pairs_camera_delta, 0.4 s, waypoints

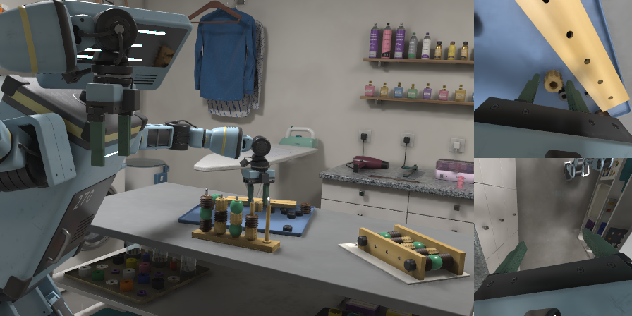R -217 -7 921, -4 99 15, 14 -15 98, 110. L 77 162 1967, -4 99 15, 88 -4 48, 50. Base. Camera 1338, 4 -99 -15

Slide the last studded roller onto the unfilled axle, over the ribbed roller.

R: position x=+0 y=+0 z=+0 | L: position x=+0 y=+5 z=+0 rotation rx=+0.0 ry=+0.0 rz=-0.1 | base forward=+0 left=+0 turn_left=+0.0
